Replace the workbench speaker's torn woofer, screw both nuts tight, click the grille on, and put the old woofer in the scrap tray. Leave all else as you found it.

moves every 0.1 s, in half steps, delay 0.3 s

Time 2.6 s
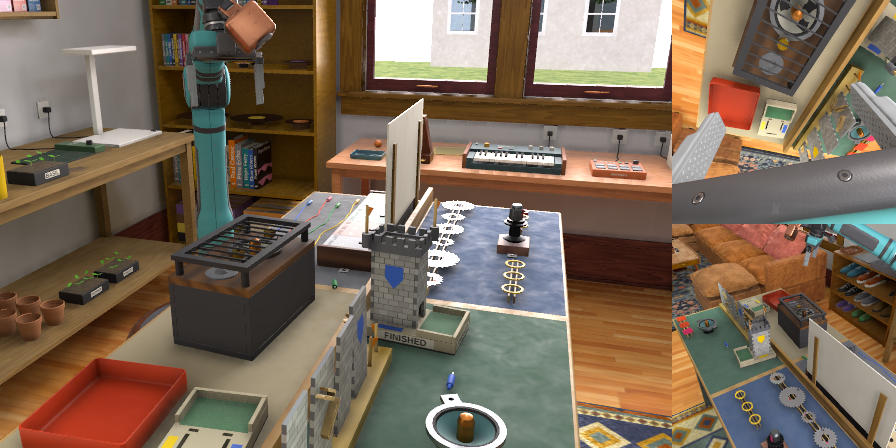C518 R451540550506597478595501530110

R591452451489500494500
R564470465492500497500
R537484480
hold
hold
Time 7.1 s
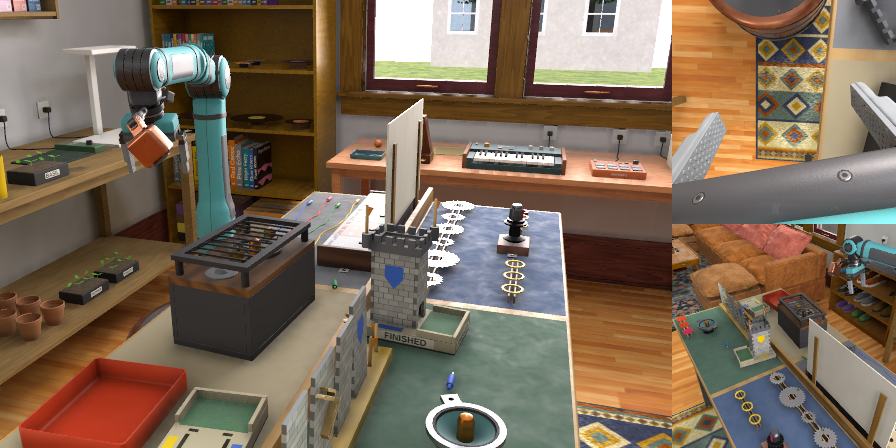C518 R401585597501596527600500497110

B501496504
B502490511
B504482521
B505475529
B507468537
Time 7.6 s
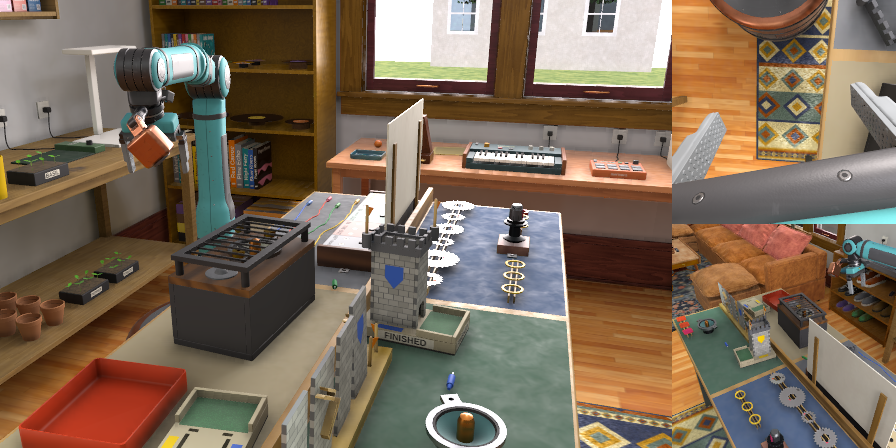C518 R401584597501596528600500497110

B509461545
B512454554
B514447562
B515443566
B515439570
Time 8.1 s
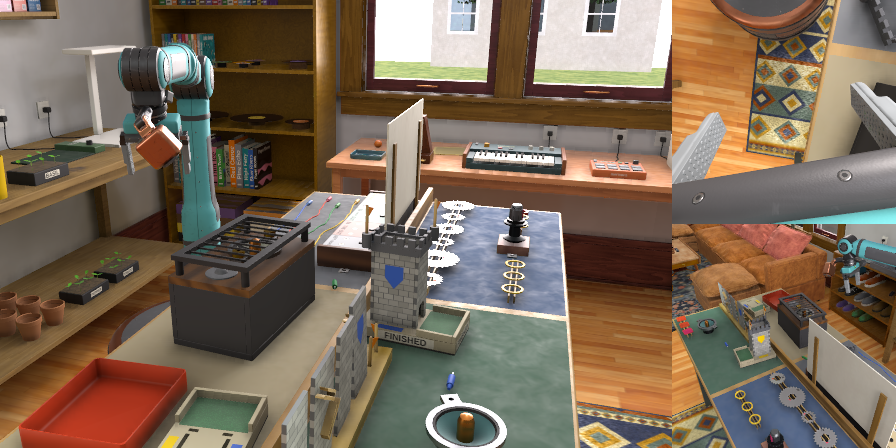C518 R403584590497596527600500510110

B516436575
B516433579
B518431582
B519428585
B521426587
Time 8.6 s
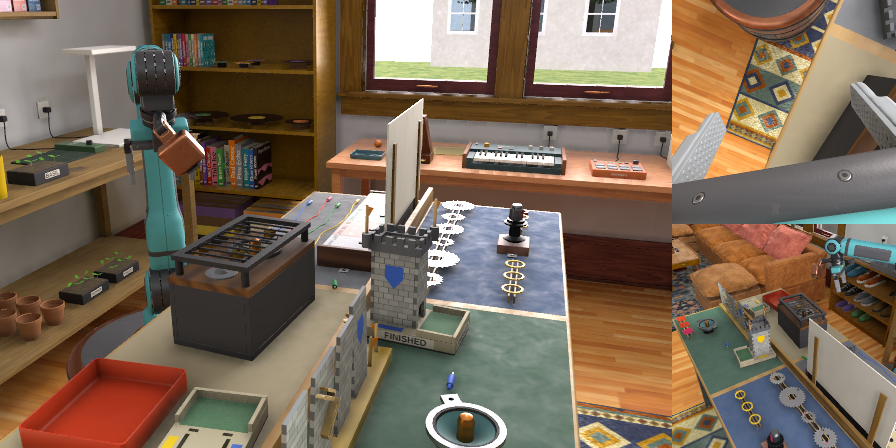C518 R409584577491596525594500534110

B520426587
B520426586
B519428585
B519430583
B518432580
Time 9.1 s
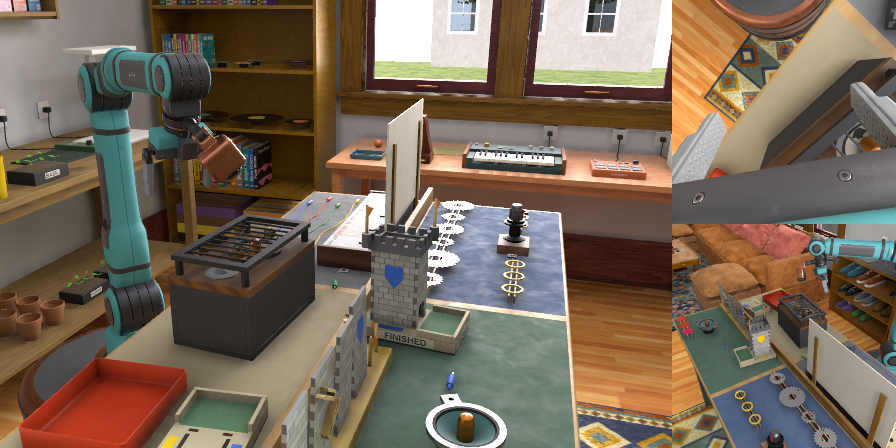C518 R422585559483596522579500561110

B517435576
B515439571
B514444565
B513450559
B511455552
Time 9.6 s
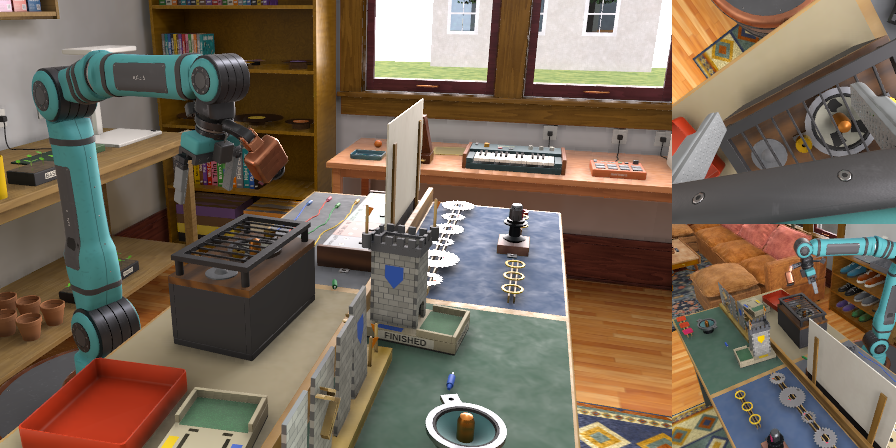C518 R437584548478596516559500581110

B509461545
B507468537
B505476529
B503483520
B502490512
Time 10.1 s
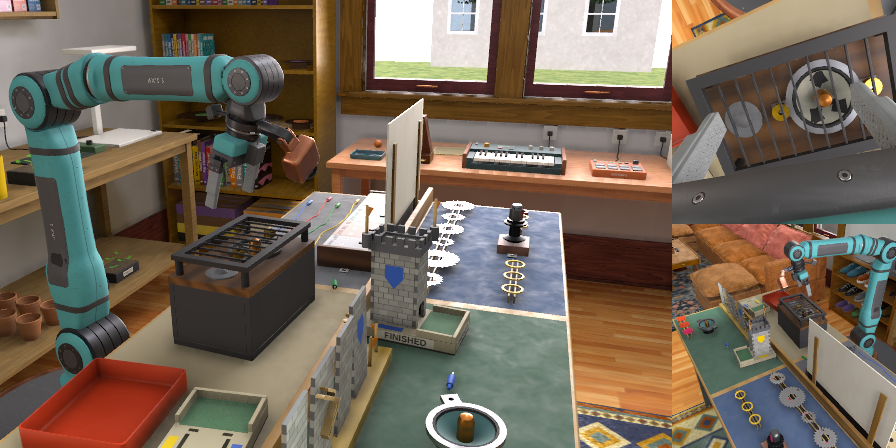C518 R449585544475596512542500591110

hold
hold
hold
hold
hold
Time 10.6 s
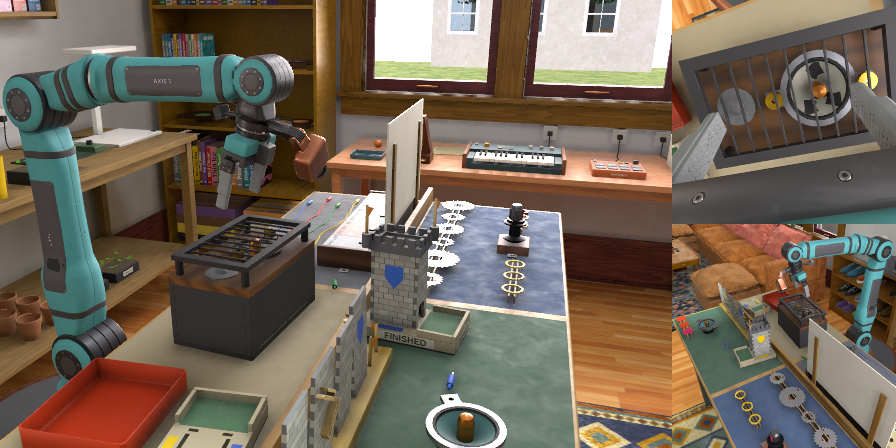C518 R453585544474596510538500593110

R503516502
R505532504500500497500
R511556506492500481500
R516570505485500464500
R518570503481500456500
R516558502483500460500
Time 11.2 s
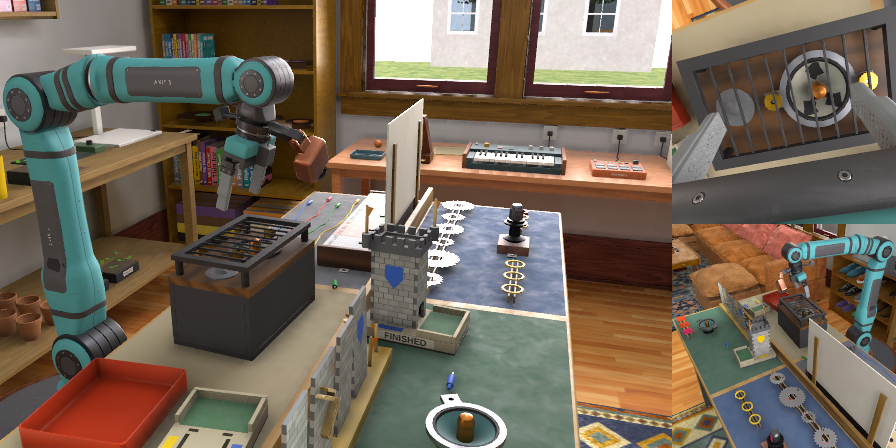C518 R453586544475596510538500593110

R513538500489500472500
hold
hold
hold
hold
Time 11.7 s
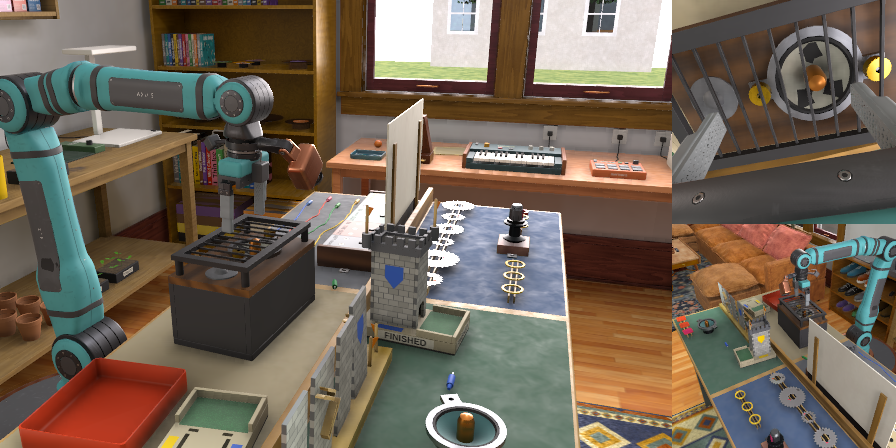C518 R455597544497600501538500593110

hold
hold
hold
R501502498
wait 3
R502520501
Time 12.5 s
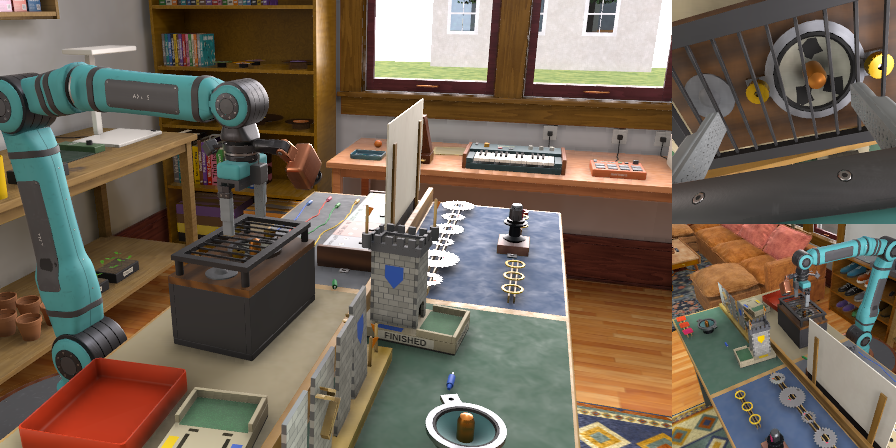C518 R456598544500600500538500593110

R502536501
R502550501
R502554501
R502550501
R502544501
R502530501
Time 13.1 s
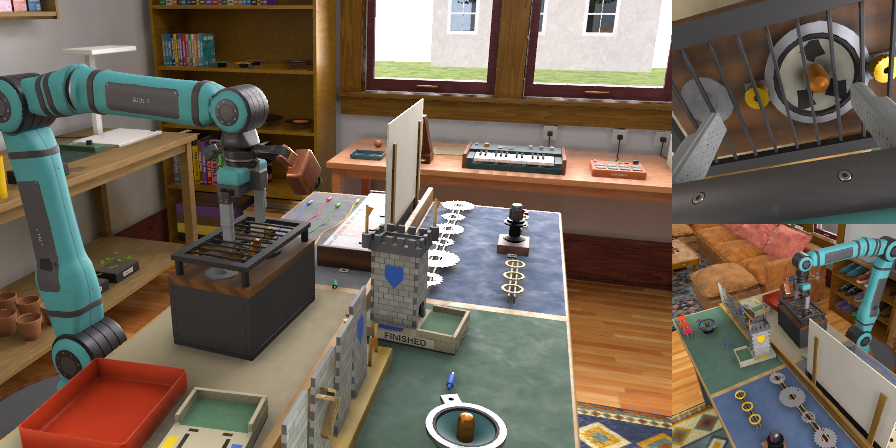C518 R455602544500600500538500593110

hold
hold
hold
hold
R503504500500500500475
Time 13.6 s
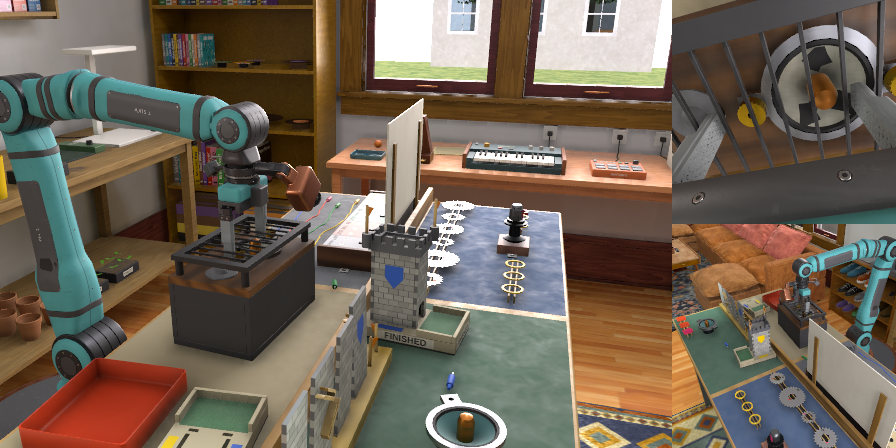C518 R455609544500600500538500593110

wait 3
R503500500
R503496500
R503492500
R503488500
R500486500
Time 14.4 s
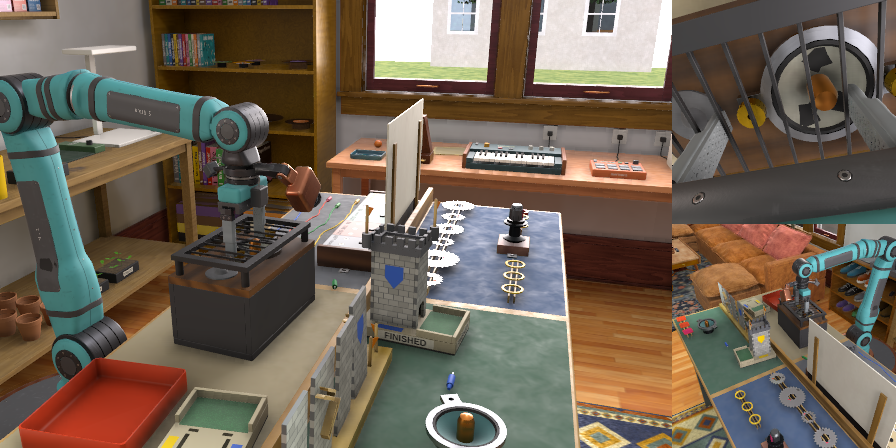C518 R455609544500600500538500593098

R502488501
R502488501
hold
hold
hold
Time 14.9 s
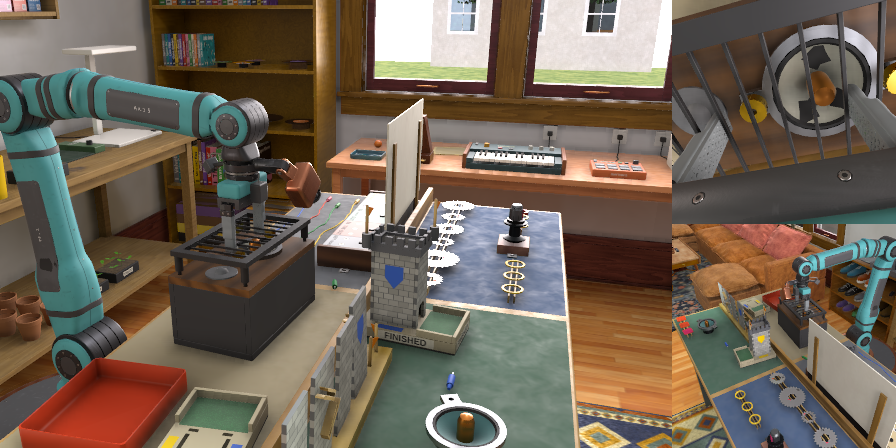C518 R455607544500600500538500593098

hold
R503480500
R503456500
R502428501
R503416510
R508422536500498500500
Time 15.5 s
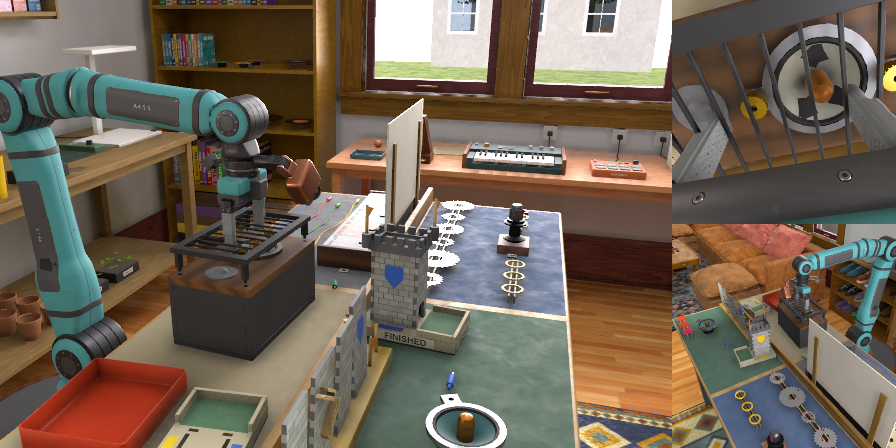C518 R455605544500600500538500593098

R513440570500496500500
R518464606500494500500
R522482631500494500500
R524496645502494501500
R525500651502494501500
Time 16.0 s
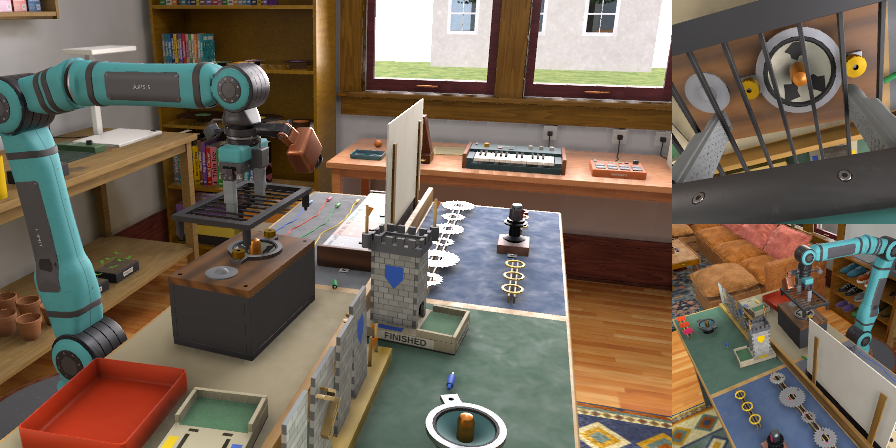C518 R456591550500600500537500593098

R525502651502494501500
R524502652503494500500
R525504654503494500500
R525508654503494500500
R526518652503494500500
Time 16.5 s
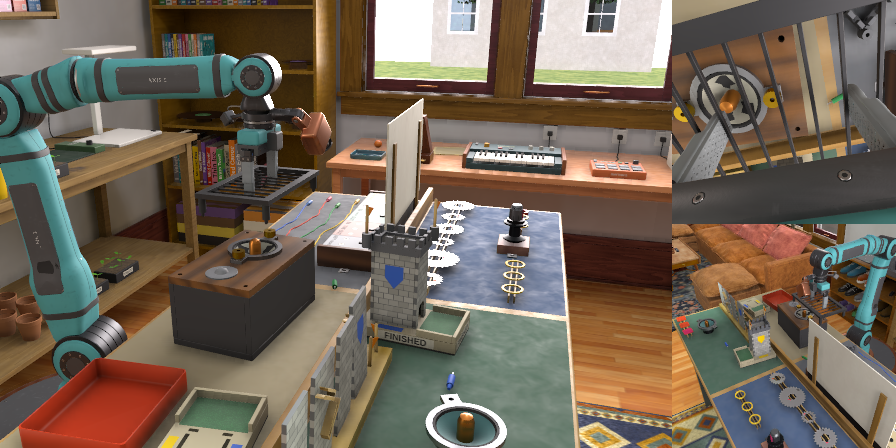C518 R461589578500600499533501594098

R526530649502494501500
R524544645502494501500
R524554642502494501500
R523562640503494500500
R523568640503494500500
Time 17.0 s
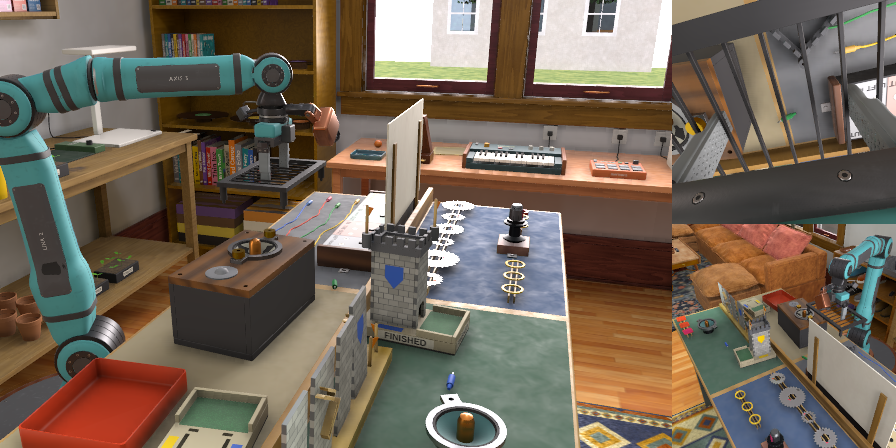C518 R465591607500600499529501596098

R523570640501494498500
R523570640
R523570640500494500500
R523570637502494501500
R523570637502494501500
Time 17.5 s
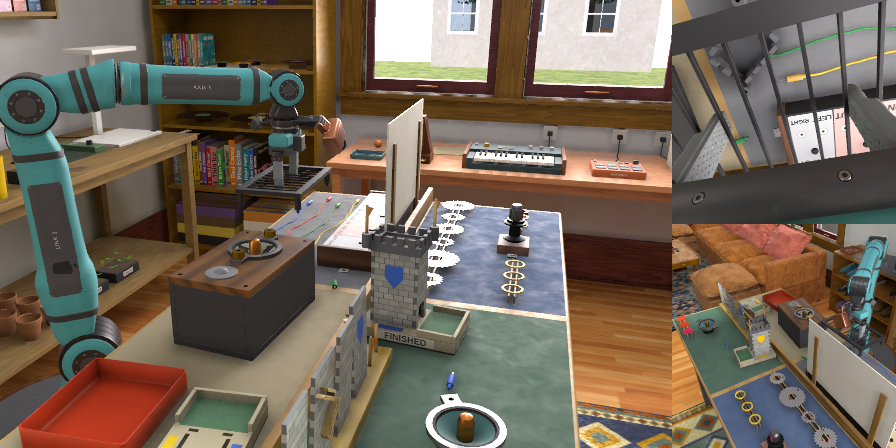C518 R469603634500600499525501597098

R523570637503494500500
R523570637
R521572636503494500500
R521572626
R519572609502496501500
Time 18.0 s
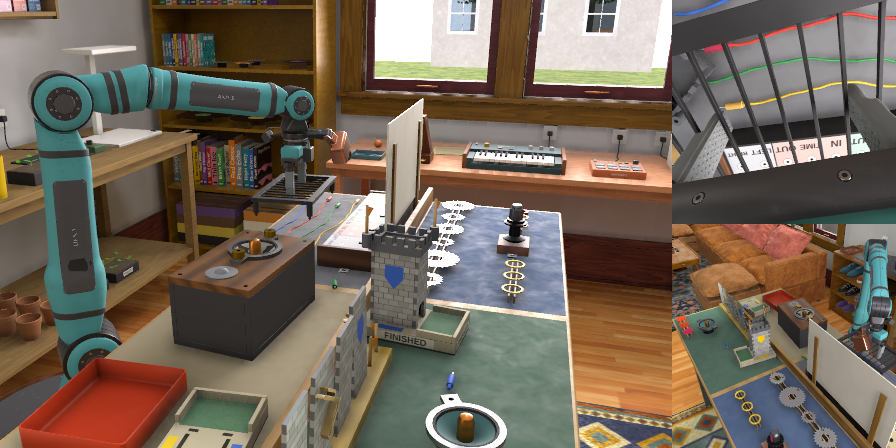C518 R473615660500600499521501598098

R516570579
R510568550
R506564525
R503558510
R503542502
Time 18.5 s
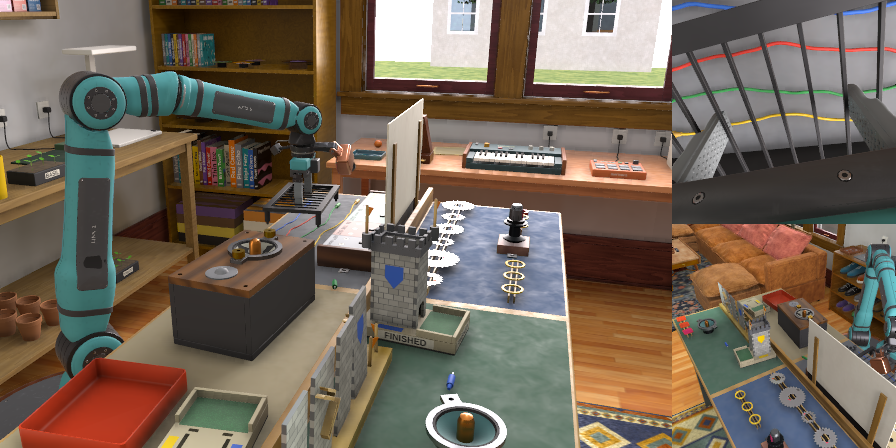C518 R476629682500600499519501598098

R503526500500498500500
hold
hold
hold
hold
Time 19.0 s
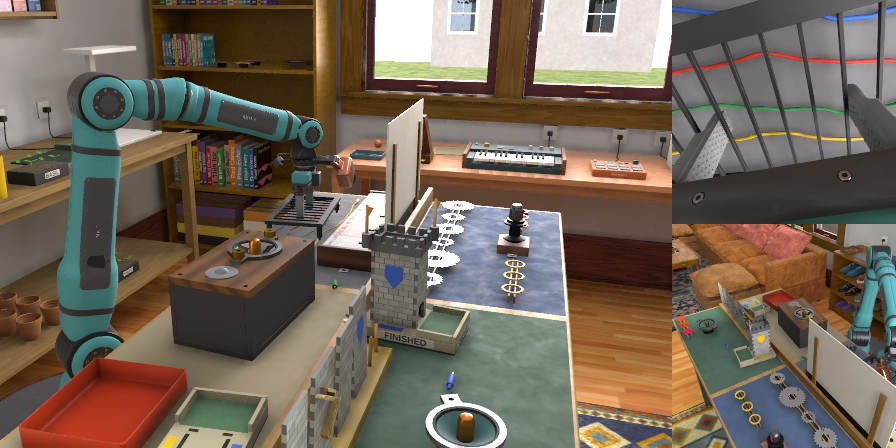C518 R477638684500600500518500598098

hold
R501500496
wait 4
R501504498
R501508498
R501514498
R503516500
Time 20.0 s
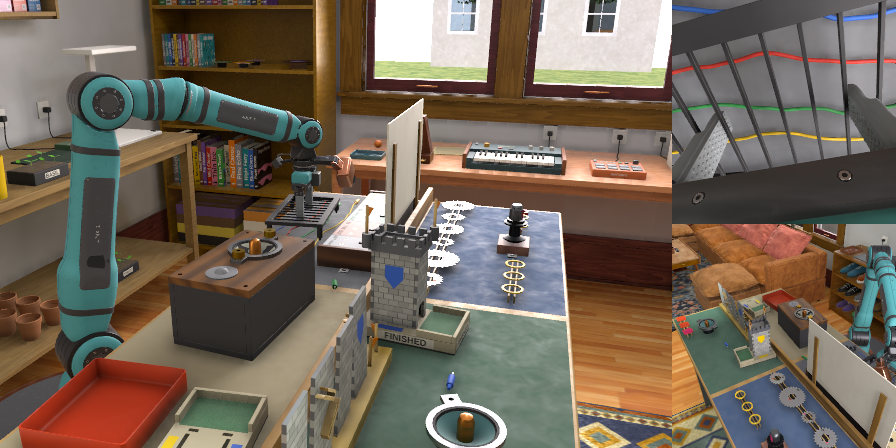C518 R477638684500600500518500598098

R503518500
R503518500
R501518498
R501518498
R501516498
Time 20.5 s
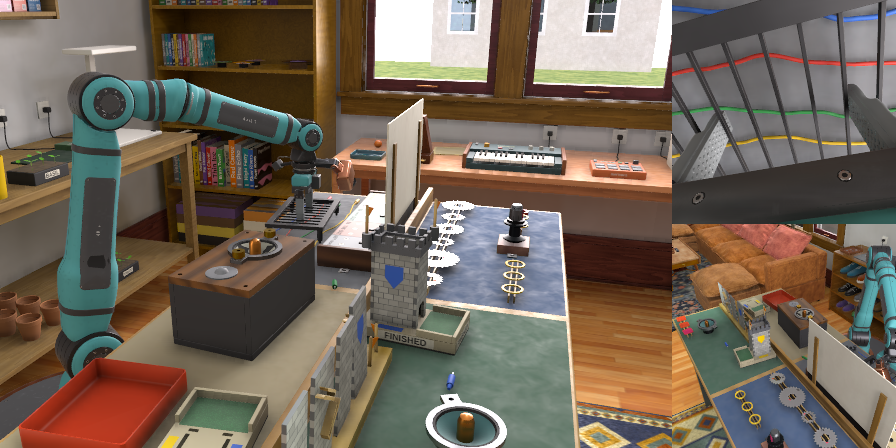C518 R477640684500600500518500598098

R501516498
R501502498
hold
hold
hold
hold
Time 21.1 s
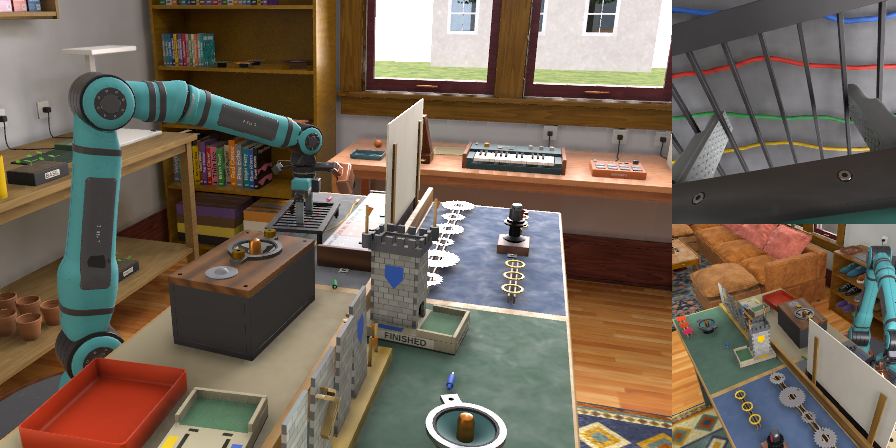C518 R477642684500600500518500598098

hold
R503502500500500500510
hold
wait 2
R501500498
R501484498
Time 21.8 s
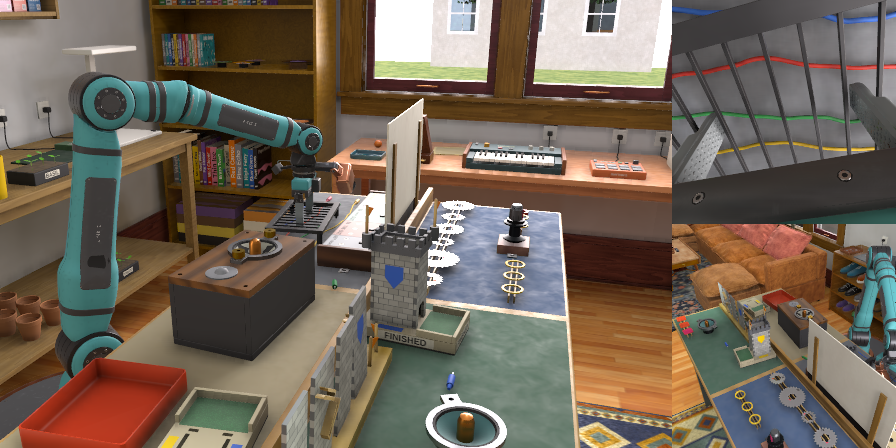C518 R477642684500600500518500598108

R502464497500502500500
R502452491500504500500
R500452483500510500500
R494454455500524500500
R489454424500542500500
R486452392500558500500
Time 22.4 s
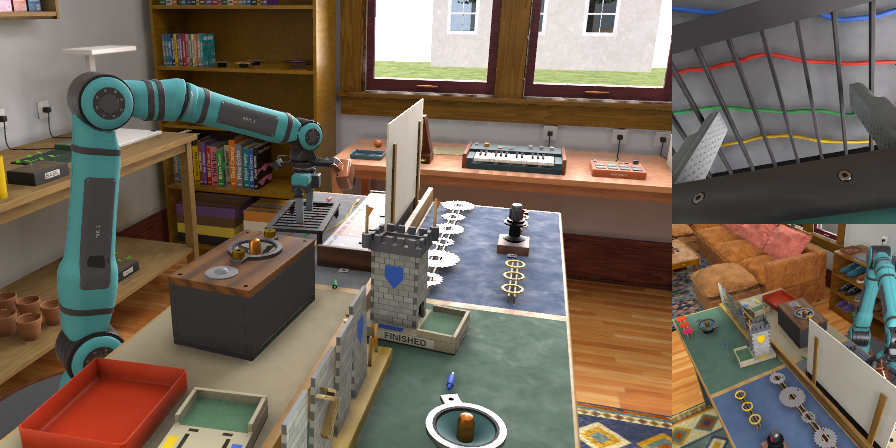C518 R477638684500600500518500598108

R481450371500570500460
R480452363499578502460
R478452359499584502460
R478452356499586502460
R479454354499586502469
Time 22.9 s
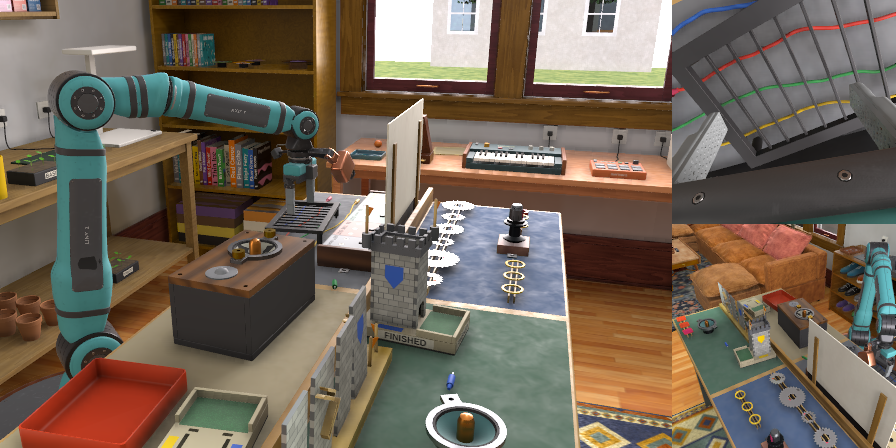C518 R474628670500600500544499590104

R477454353499584502500
R479454354497584500500
R476454355497584500500
R478454356497584500500
R478454356497584500500
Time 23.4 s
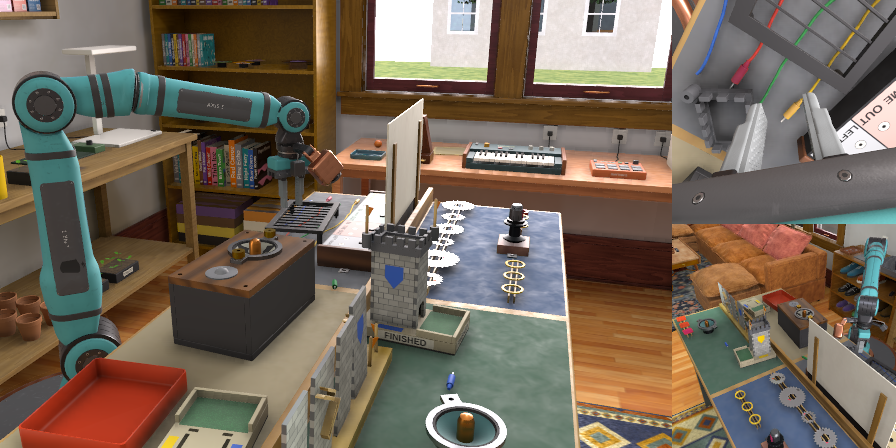C518 R470618642500600501585500552033

R479454354499584502500
R479452354499584502500
R479454354499584502500
R480454360497586500500
R481458366497586500500
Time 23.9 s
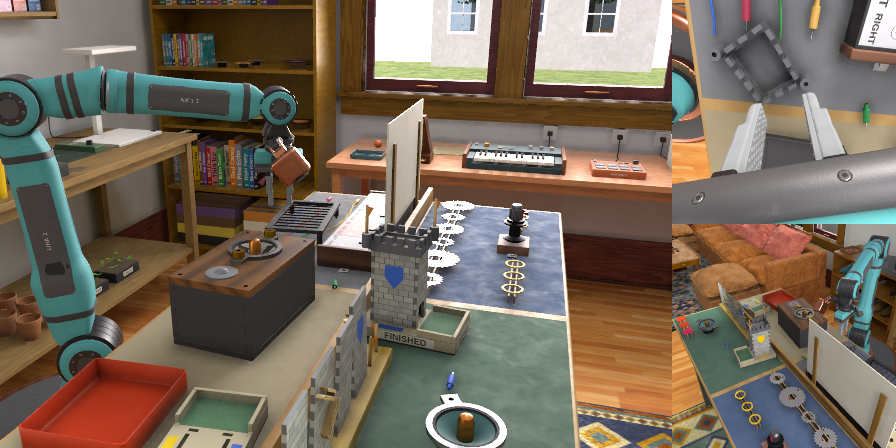C518 R465609615500600501600500498033

R483468380497570500500
R485480396497552500500
R485490396499550502500
R484496388499562502500
R483500372499580502500
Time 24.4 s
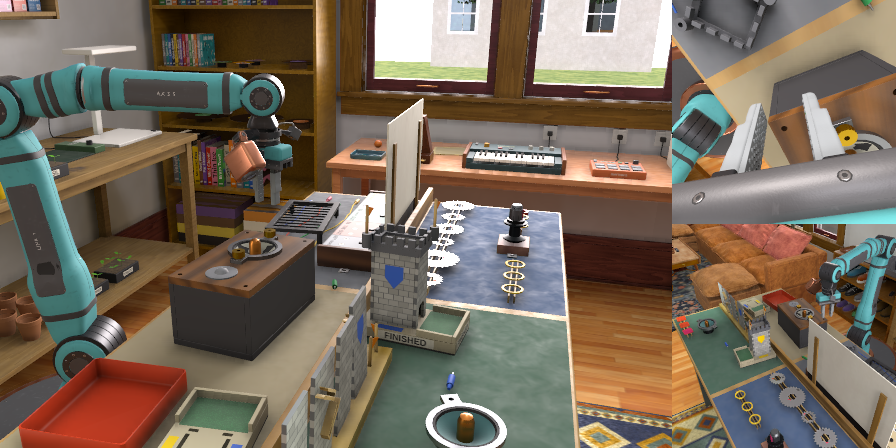C518 R461600588500600501584500445033

R482502364499590502500
R483506372497578500500
R485510386497560500500
R485518394497552500500
R485528394500556500500
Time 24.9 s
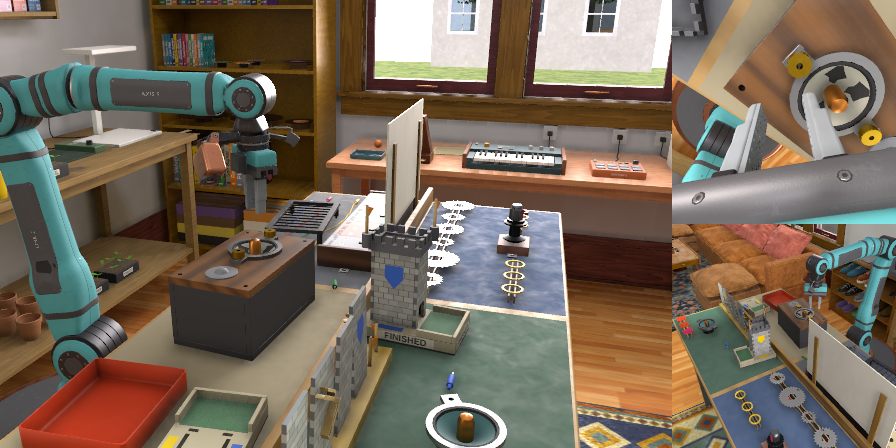C518 R457598566500600501552501415033

R486532402500556500500
R489530417500550500500
R493522445499534502500
hold
hold
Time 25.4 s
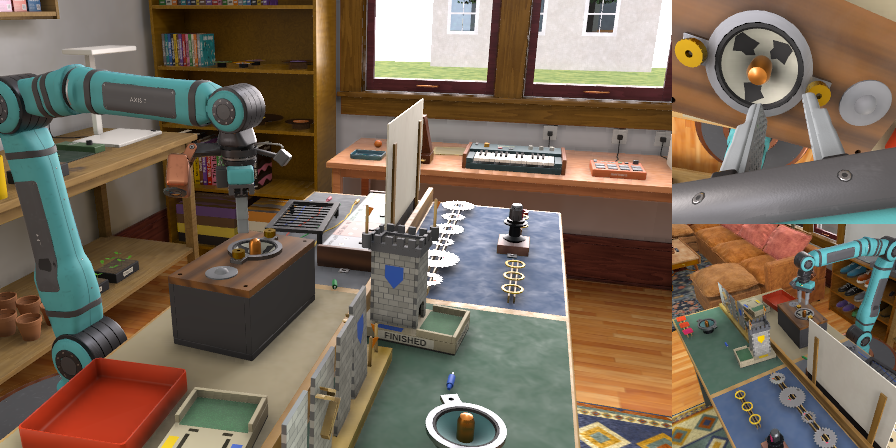C518 R454601544500600501514501401033

hold
hold
hold
hold
hold
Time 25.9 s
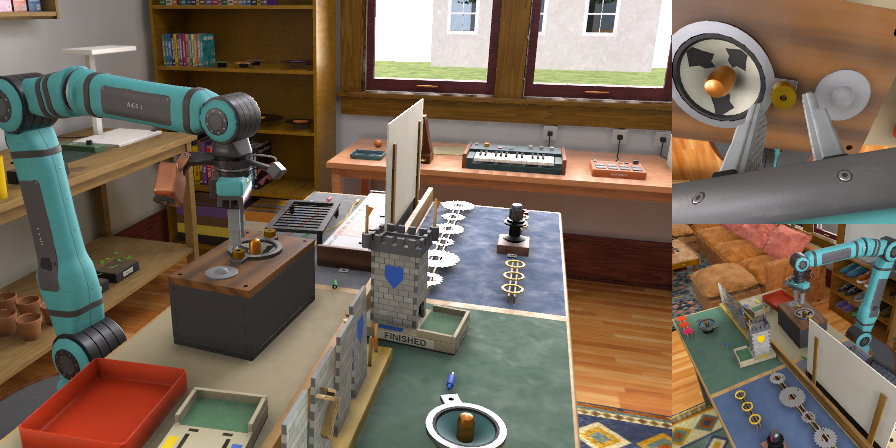C518 R453604537500600500499500400033

R503504502
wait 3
R503518500
R503534500
R503546500
R503546500
R502532501
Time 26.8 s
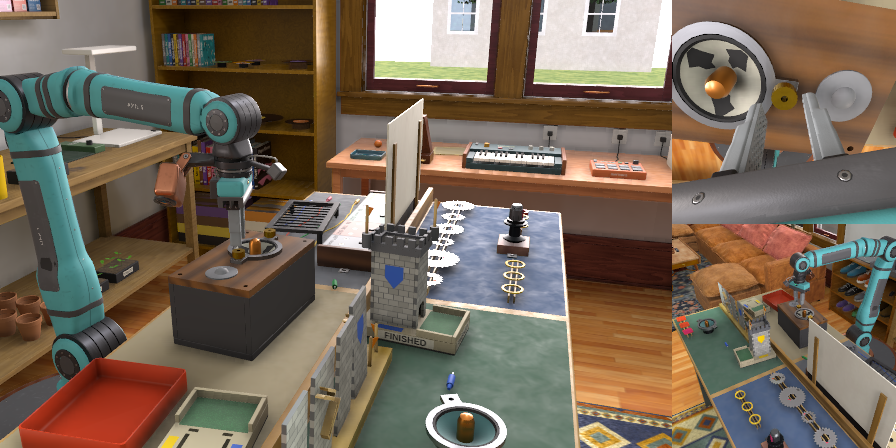C518 R453605538500600500499500400033

R502520501
R502508501498500499500
R503504500498500499479
hold
hold
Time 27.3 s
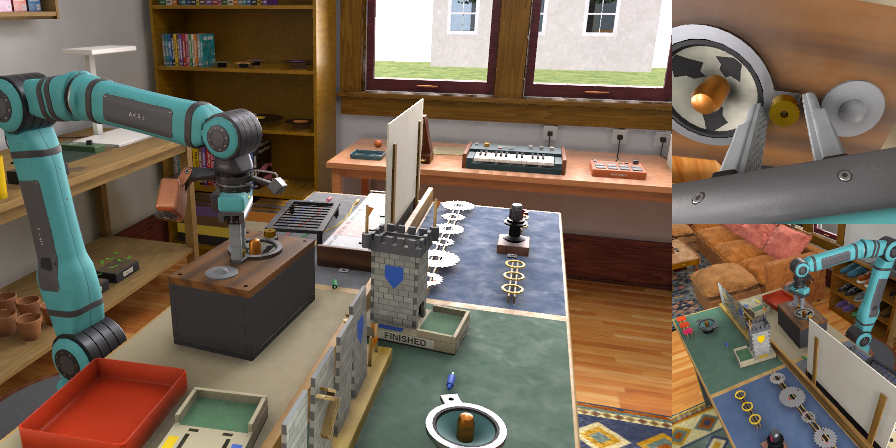C518 R453611538500600500499500400033

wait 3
R502502501500454500500
R502502501500408500500
R502502501500366500500
R502502501500352500500
R502502501500346500500
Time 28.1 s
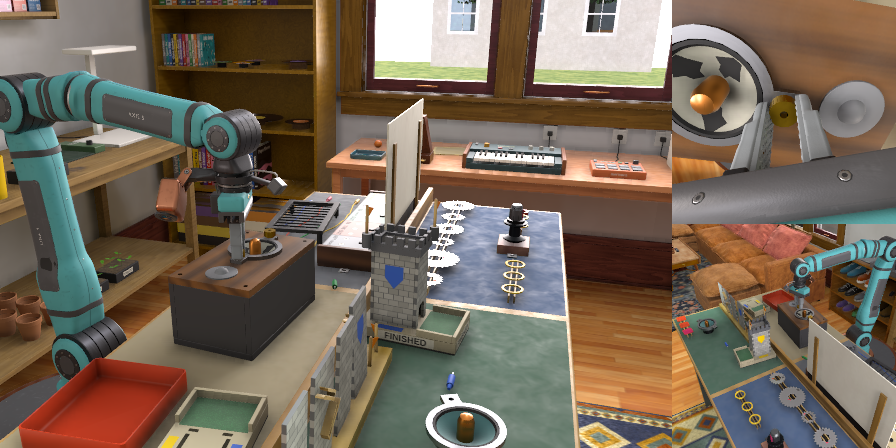C518 R453611538500600500502500400021

R503502500500346500500
R503502500500344500500
R503502500500344500500
R503502500500344500500
R502502501500344500500
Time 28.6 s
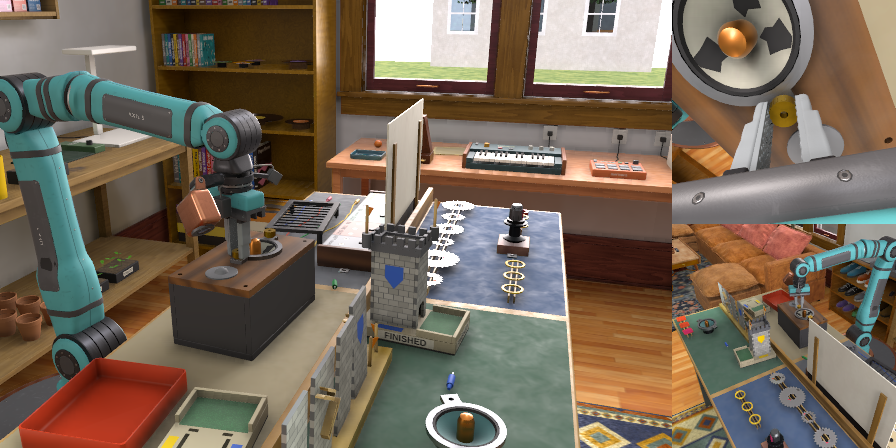C518 R453611538500600500583500444021

R502502501500344500500
R502502501500344500500
R502502501500344500500
R503502500500344500500
R503502500500344500500
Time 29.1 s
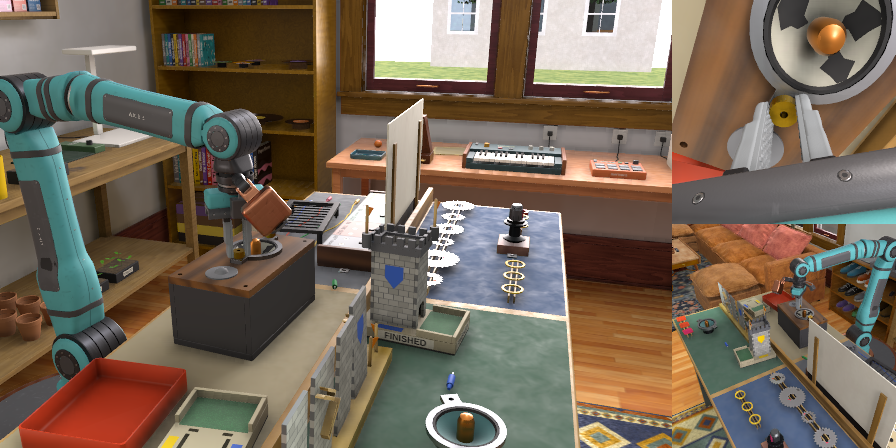C518 R453611538500600500590500543021

R503502500500344500500
R503502500500344500500
R503502500500344500500
R502502501500344500500
R502502501500346500500
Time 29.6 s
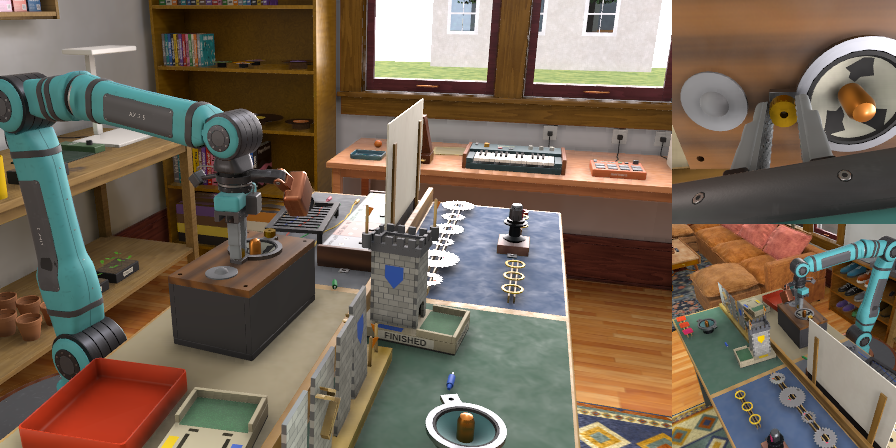C518 R453611538500600500507500600021

R502502501500346500500
R502502501500344500500
R502502501500344500500
R503502500500344500500
R503502500500344500500
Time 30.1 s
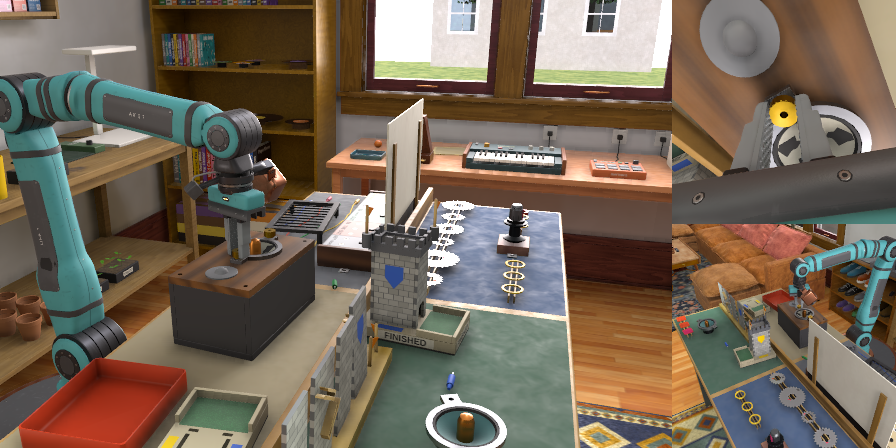C518 R453611538500600500418500557021

R503502500500352500500
R502502501500390500500
hold
hold
hold
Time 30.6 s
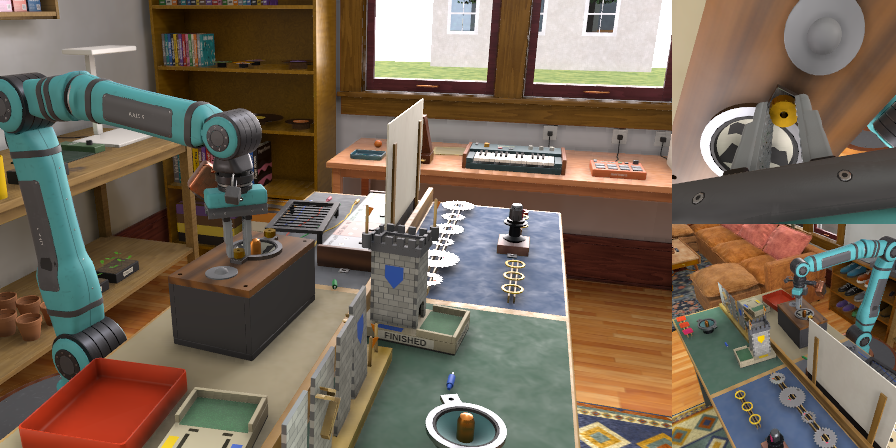C518 R453611538500600500410500457021

hold
hold
R502502501500500500510
hold
hold
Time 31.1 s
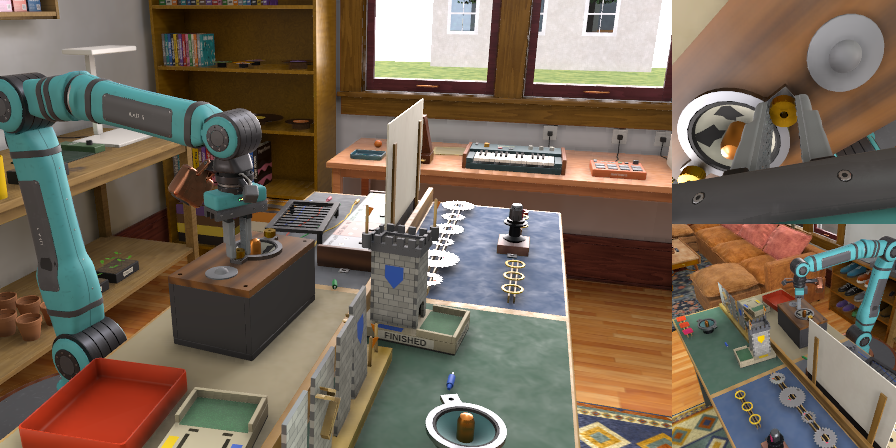C518 R453611538500600500425500434021

R503504500
R503504500500506500500
R503504500500546500500
R503502500500592500500
R503502500500630500500
R503502500500646500500
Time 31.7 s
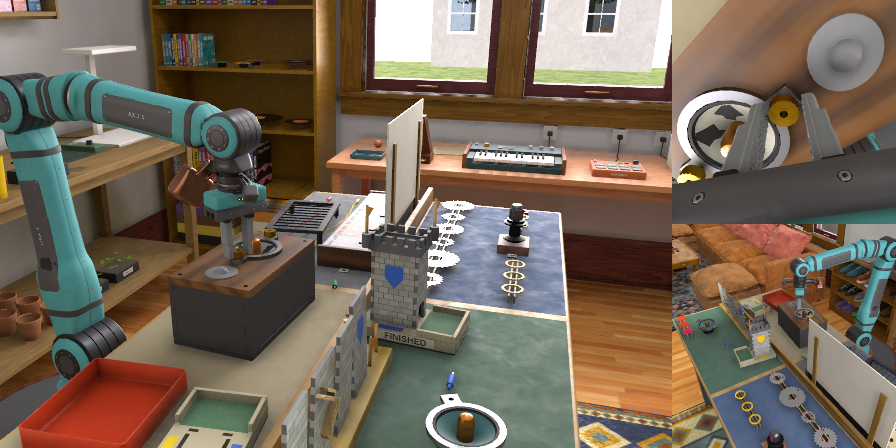C518 R453611538500600500424500435031

R502502501502652501500
R502502501502654501500
R502502501500656500500
R503504500500656500500
R503504500500656500500
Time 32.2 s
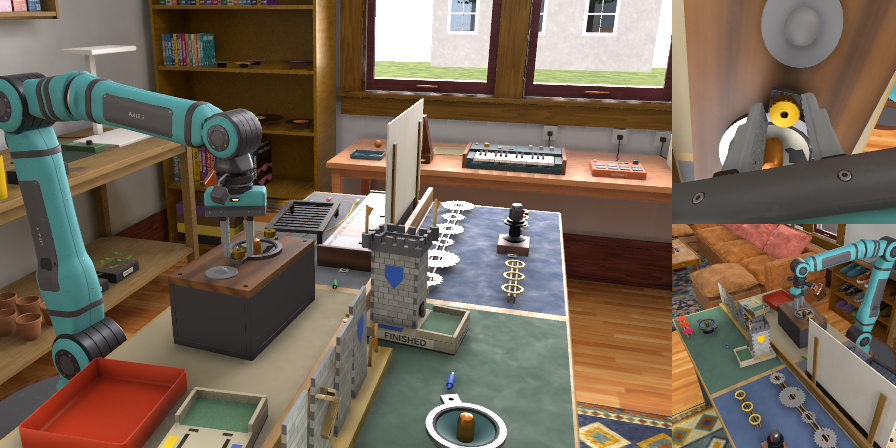C518 R453611538500600500400500505031

R503502500500656500500
R502502501500656500500
R502502501498656499500
R502502501498656499500
R502502501498656499500
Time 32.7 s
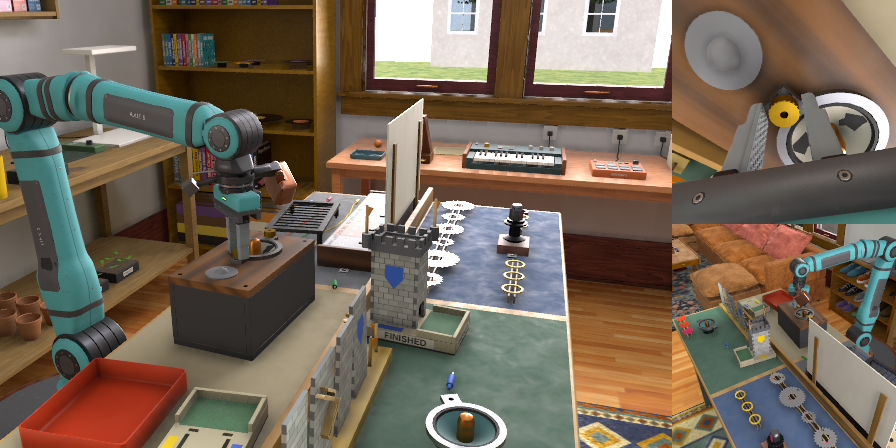C518 R453611538499600500454499589031

R503502500500656500500
R503502500500656500500
R503504500500656500500
R502504501500656500500
R502502501499656502500
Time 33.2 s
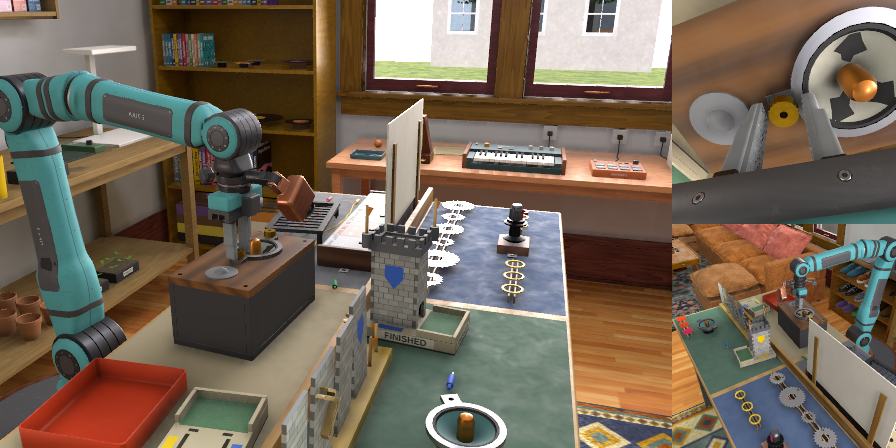C518 R453611538500600500554500584031

R502502501499656502500
R503502500499656502500
R503504500500656500500
R503502500500656500500
R502502501500648500500
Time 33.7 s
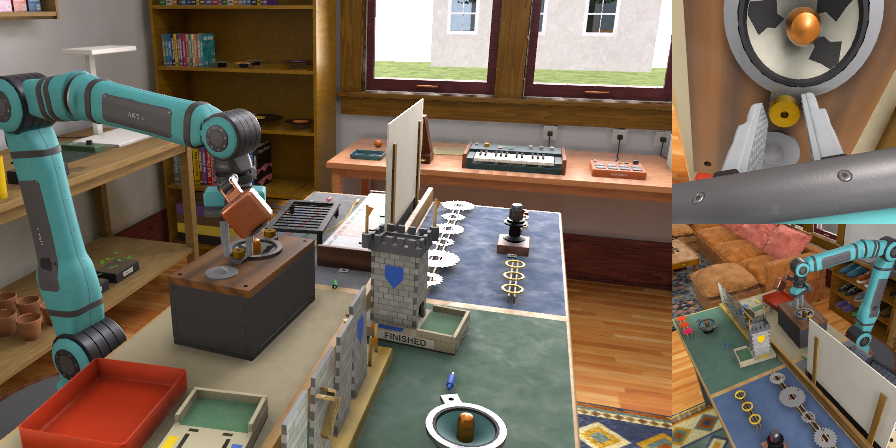C518 R453611538500600500600500495031

R502502501502608501500
R502502501502564501500
R503504500
R503504500500508500481
hold
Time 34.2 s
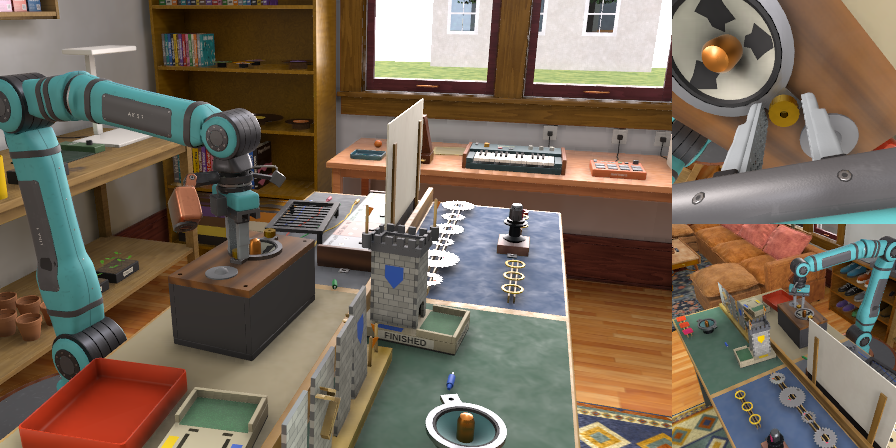C518 R453611538501600500550499413031

hold
hold
R503502500499492502500
R503502500499454502500
R503502500500408500500
R503502500500370500500
